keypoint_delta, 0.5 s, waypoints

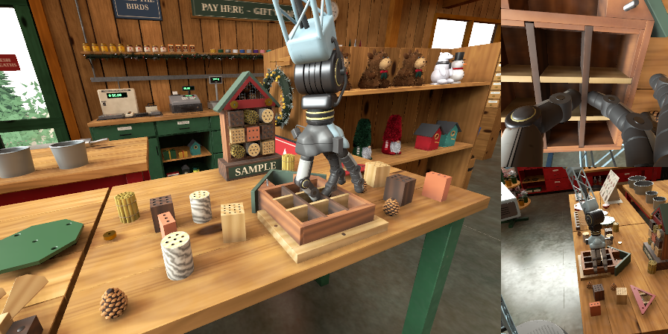R 165 258 525, 8 100 4, 92 -9 39, 6, tips 0 -16 175, 30 95 177, 0 13 178, -30 95 176. Base. Camera 325, -2 33 94, 100 5 0

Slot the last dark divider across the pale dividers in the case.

R521439501468501488522499507t500484501i500521488m500515500r500522487
